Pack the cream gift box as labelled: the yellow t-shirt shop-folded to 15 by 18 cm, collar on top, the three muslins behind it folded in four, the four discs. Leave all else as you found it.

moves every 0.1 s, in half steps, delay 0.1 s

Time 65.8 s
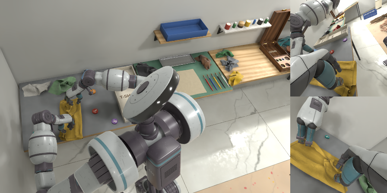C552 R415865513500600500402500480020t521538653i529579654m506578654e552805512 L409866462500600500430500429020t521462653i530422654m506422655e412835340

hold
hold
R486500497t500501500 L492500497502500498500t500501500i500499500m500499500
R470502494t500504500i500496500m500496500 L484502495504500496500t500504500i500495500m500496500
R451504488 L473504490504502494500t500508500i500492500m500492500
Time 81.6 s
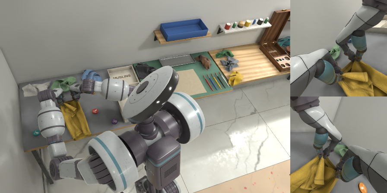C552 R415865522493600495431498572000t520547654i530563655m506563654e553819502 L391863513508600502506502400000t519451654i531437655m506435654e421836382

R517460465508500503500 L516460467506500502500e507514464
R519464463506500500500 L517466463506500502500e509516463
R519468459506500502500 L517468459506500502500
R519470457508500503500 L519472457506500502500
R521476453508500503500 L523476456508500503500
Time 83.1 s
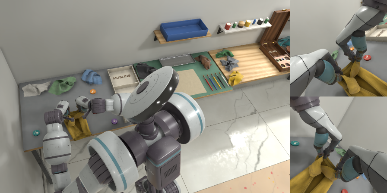C552 R431855488485598514432480570000t520547654i530563655m506563654e567827495 L408854480500598521506521402000t519451654i531437655m506435654e432847341

R523530458506500502500 L523532458508502503500e539510439
R523536462506500502500 L523536462508502503500
R521536465508500503500 L519536465506500502500
R518542469508500501500 L516540469506500502500
R514544473506500500500e515516481 L514544471506500502500
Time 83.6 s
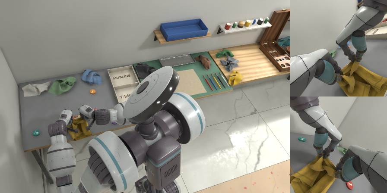C552 R437865478483596521433473569000t520547654i530563655m506563654e572833489 L413864470498596527504527404000t519451654i531437655m506435654e441849327

R512542479504500500500e513512485 L512542477504500502500
R507530486504500502500e511508489 L509532485504500502500
R505516492 L504516494
hold
hold
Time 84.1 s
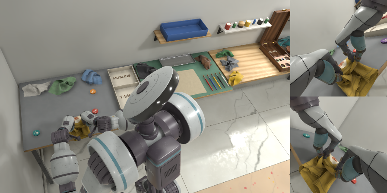C552 R438870476482596523433471568000t520547654i530563655m506563654e574835486 L414869468497595530504530405000t519451654i531437655m506435654e445849320

hold
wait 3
R502506498 L502506496
R504510494 L503510492
R507514490 L505514490
R505510490 L505512490
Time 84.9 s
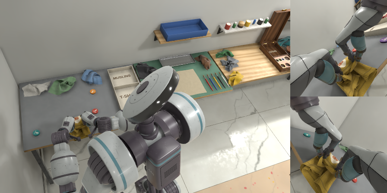C552 R439872475482596522433471568000t520547654i530563655m506563654e575835485 L415870467497595530504530405000t519451654i531437655m506435654e446849319

R502508494
hold
hold
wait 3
Rt505531487i499480491m501493496 Lt506469487i498520491m500508496
Rt503515494i500494497m500502498 Lt504486494i499506496m500499498
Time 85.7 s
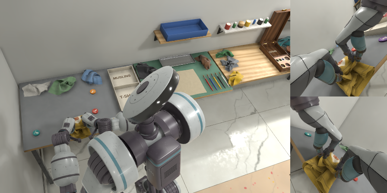C552 R439873474482596523433471568000t520547654i530563655m506563654e575836484 L415871466497595530504530405000t519451654i531437655m506435654e446849318

Rt502496498i501505498m500512500 Lt503505499i500489501m500489500
Rt502489499i501509498m500514500 Lt503513500i501485501m500487501
Rt502487500i500516499m500514501 Lt503515501i500483500m500488501
Rt500491501m500507501 Lt501510501i500491499m500494501
Rt500497501i500506501m500502500 Lt500503500i500498499m500499500
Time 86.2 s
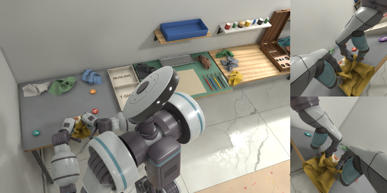C552 R439873474482596523433471568021t522537653i530577654m506580654e575836484 L415872466497595530504530405022t521463653i530420655m506421655e446849318

Ri500500501m500499500 Li500502500
Rt500501500 Lt500499500
hold
Ri500499500
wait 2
R500488498496500498500 L500488498496500498500
R502476498492500497500 L500476498492500497500
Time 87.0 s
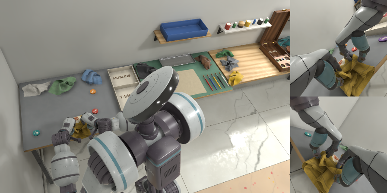C552 R439871474483596521433473569022t522536653i530579655m506579654e575836485 L416870465498596528504528404022t522463653i530421655m506421655e446849318

R500462500488500495500 L498464500488500495500
R500464504486500493500e487486519 L500464502484500493500
R495466510484500493500e482484523 L495466510482500493500
R493478520482500493500e484484523 L493476520482500493500
R486486531480500493500e484484523 L486486533480500493500
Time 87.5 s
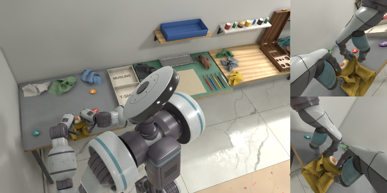C552 R439865475488599510432484571022t522536653i530579655m506579654e572833489 L415863467502599517505516401022t522463653i530421655m506421655e438848327

R479488545482500495500e482480523 L479488545482500493500
R479492545484500495500 L479492545484500495500
R483496537488500495500 L483496537490500497500
R491498519 L491498519494500498500
hold
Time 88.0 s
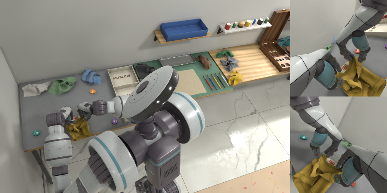C552 R435863483492600498431496573022t522536653i530579655m506579654e568829493 L411862475507600505506505400022t522463653i530421655m506421655e431847343

R500498500
L500498500
hold
hold
hold
